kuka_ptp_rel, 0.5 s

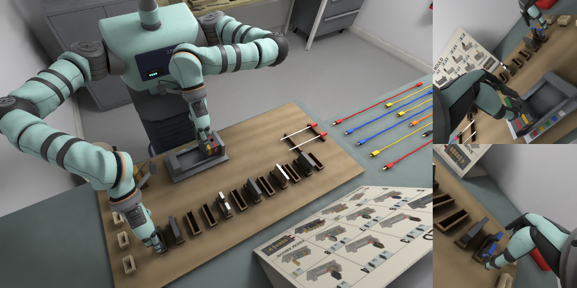R joints 99 63 -81 84 -127 69 -149, 674 -229 92, 0 0 -100, 100 1 0, 52, tips 13 -5 104, 12 83 106, 5 37 62. L joints 107 38 -64 105 112 -122 130, 495 -13 158, -10 0 -99, -99 -1 10, 35, tips 13 -7 104, 12 -72 105, 5 -38 53. Torso joints 170. Camera 864 -145 646, -53 26 -81, 45 89 -1

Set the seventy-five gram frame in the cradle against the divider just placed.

R: PTP_REL {A1 0.14, A2 0.13, A3 0.03, A4 0.14, A5 0.01, A6 0.11, A7 -0.02}
R: GRIP(52.7)
L: PTP_REL {A1 0.57, A2 -0.93, A3 0.21, A4 0.39, A5 1.69, A6 -1.24, A7 1.94}
L: GRIP(20.5)
